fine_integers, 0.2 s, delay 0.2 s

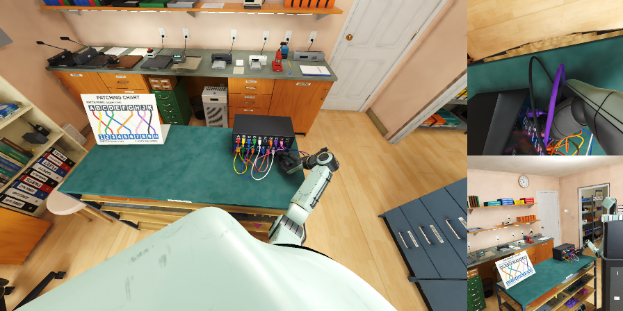R 572 395 915, -15 98 -13, -14 -15 -98, 0, tips 16 46 148, 21 70 151, 8 54 76, -13 52 67. Base. Head 59 52. Camera 68 63 1606, 32 53 -79, 86 -51 0
57166,39474,91533,-17091,43,2352,0,1577,4568,14821,2132,6979,15062,838,5403,7601,-1334,5213,6709,0,0,0,10300,9070

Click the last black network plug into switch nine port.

56767,38829,91795,-17162,88,2392,15,2134,6654,14077,2510,4759,14186,835,5393,7593,-1333,5221,6711,10,2,3,10290,9070
